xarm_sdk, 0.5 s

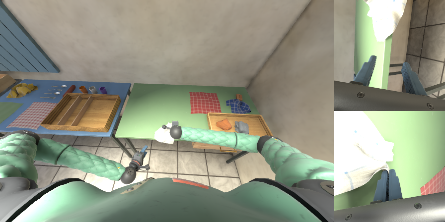R 603 -60 852, 65 0 -76, 76 -1 65, 2. L 404 157 845, 83 -31 -47, -44 15 -88, 50. Base. Head 0 52. Camera 135 2 1667, 61 0 -79, 0 -100 0
right.set_servo_cartesian([602.9, -60.1, 851.7, 139.4, -0.2, 89.7])
right.set_gripper_position(14)
left.set_servo_cartesian([404.3, 156.7, 845.3, -118.0, -0.5, -110.0])
left.set_gripper_position(388)
base.move(0.0, 0.0, 0.0)
head.move(0.0, 52.1)

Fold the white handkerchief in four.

right.set_servo_cartesian([613.7, -65.2, 849.9, 142.1, 0.0, 87.2])
right.set_gripper_position(3)
left.set_servo_cartesian([404.2, 156.5, 845.3, -118.0, -0.5, -110.0])
base.move(-0.2, 0.2, 0.0)
head.move(0.2, 52.0)
